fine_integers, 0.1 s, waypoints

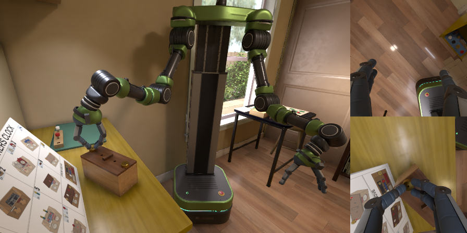R 612 -564 939, 0 0 -100, -40 92 0, 9, tips 0 -14 145, 12 13 146, -12 11 144. L 612 282 767, 23 -6 -97, -25 -97 0, 126, tips 0 75 145, 12 -74 147, -12 -74 147. Base. Camera 1159 -273 1258, -94 2 -34, 1 100 3
61168,-56371,93912,-6436,30694,51,855,0,-1364,14457,1152,1324,14593,-1151,1077,14440,61169,28229,76696,30658,-3868,3613,12610,0,7519,14543,1152,-7409,14653,-1151,-7409,14653,0,0,0

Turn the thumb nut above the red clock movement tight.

61186,-56340,93344,2860,31259,-36,1575,0,-1709,14553,1151,1573,14656,-1152,1609,14699,61271,28124,76682,30664,-3871,3612,12610,0,7519,14542,1151,-7410,14652,-1151,-7410,14652,-4,5,11
